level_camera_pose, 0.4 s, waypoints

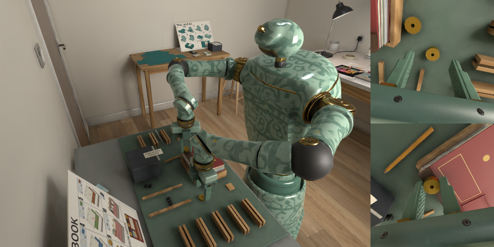R -10 603 743, -1 100 -1, 100 1 6, 24. L 47 641 555, 0 100 1, 40 1 -92, 55. Base. Camera 699, -1 54 84, 100 2 0
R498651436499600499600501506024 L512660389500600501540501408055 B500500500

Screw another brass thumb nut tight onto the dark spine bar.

R498651436500600500561500421000
